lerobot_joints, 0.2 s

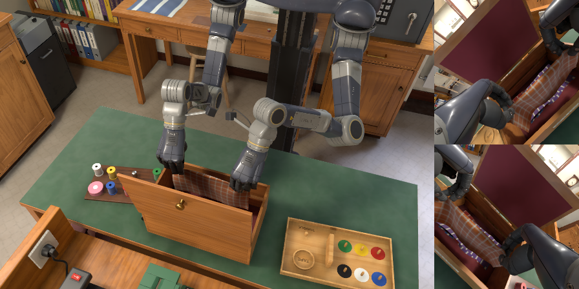R joints -3 49 -1 81 7 -93 -9, 621 -141 187, 0 0 -100, 96 26 0, 0, tips 17 33 123, 22 52 124, 7 45 124, -10 43 56, -22 42 51. L joints 12 60 -49 80 26 -88 33, 607 50 186, 0 0 -100, -99 13 0, 0, tips 19 -37 122, 23 -55 124, 7 -44 124, -10 -43 56, -22 -42 51. Torso joints 582. Base. Camera 1179 239 1040, -61 -28 -75, -40 92 -2
{"right_j1.pos": -3.0, "right_j2.pos": 48.8, "right_j3.pos": -0.6, "right_j4.pos": 80.5, "right_j5.pos": 7.4, "right_j6.pos": -92.6, "right_j7.pos": -9.1, "right_grip.pos": 0, "right_thumb_x.pos": 17.0, "right_thumb_y.pos": 33.4, "right_thumb_z.pos": 123.1, "right_index_x.pos": 22.4, "right_index_y.pos": 52.2, "right_index_z.pos": 123.6, "right_middle_x.pos": 7.1, "right_middle_y.pos": 45.0, "right_middle_z.pos": 124.4, "right_ring_x.pos": -10.1, "right_ring_y.pos": 42.7, "right_ring_z.pos": 55.8, "right_little_x.pos": -21.9, "right_little_y.pos": 41.7, "right_little_z.pos": 51.0, "left_j1.pos": 11.6, "left_j2.pos": 60.1, "left_j3.pos": -49.0, "left_j4.pos": 80.1, "left_j5.pos": 26.0, "left_j6.pos": -87.9, "left_j7.pos": 33.0, "left_grip.pos": 0, "left_thumb_x.pos": 19.1, "left_thumb_y.pos": -37.5, "left_thumb_z.pos": 122.2, "left_index_x.pos": 23.2, "left_index_y.pos": -55.0, "left_index_z.pos": 123.8, "left_middle_x.pos": 6.8, "left_middle_y.pos": -43.9, "left_middle_z.pos": 124.1, "left_ring_x.pos": -10.4, "left_ring_y.pos": -43.3, "left_ring_z.pos": 56.1, "left_little_x.pos": -22.0, "left_little_y.pos": -41.7, "left_little_z.pos": 50.6, "t1.pos": 582.3, "forward.pos": 0.0, "left.pos": 0.0, "turn_left.pos": 0.0}

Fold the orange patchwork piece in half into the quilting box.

{"right_j1.pos": -3.2, "right_j2.pos": 45.7, "right_j3.pos": -0.7, "right_j4.pos": 81.0, "right_j5.pos": 7.3, "right_j6.pos": -89.9, "right_j7.pos": -9.2, "right_grip.pos": 0, "right_thumb_x.pos": 16.5, "right_thumb_y.pos": 42.9, "right_thumb_z.pos": 120.8, "right_index_x.pos": 22.0, "right_index_y.pos": 50.2, "right_index_z.pos": 122.9, "right_middle_x.pos": 5.6, "right_middle_y.pos": 39.8, "right_middle_z.pos": 121.5, "right_ring_x.pos": -10.2, "right_ring_y.pos": 42.6, "right_ring_z.pos": 55.7, "right_little_x.pos": -21.5, "right_little_y.pos": 41.7, "right_little_z.pos": 51.0, "left_j1.pos": 12.4, "left_j2.pos": 57.1, "left_j3.pos": -50.0, "left_j4.pos": 80.4, "left_j5.pos": 24.3, "left_j6.pos": -85.6, "left_j7.pos": 33.0, "left_grip.pos": 0, "left_thumb_x.pos": 16.2, "left_thumb_y.pos": -43.3, "left_thumb_z.pos": 120.5, "left_index_x.pos": 22.9, "left_index_y.pos": -54.1, "left_index_z.pos": 122.6, "left_middle_x.pos": 5.9, "left_middle_y.pos": -40.3, "left_middle_z.pos": 121.8, "left_ring_x.pos": -10.6, "left_ring_y.pos": -43.5, "left_ring_z.pos": 56.0, "left_little_x.pos": -21.6, "left_little_y.pos": -41.7, "left_little_z.pos": 50.6, "t1.pos": 582.3, "forward.pos": 0.0, "left.pos": 0.0, "turn_left.pos": 0.0}
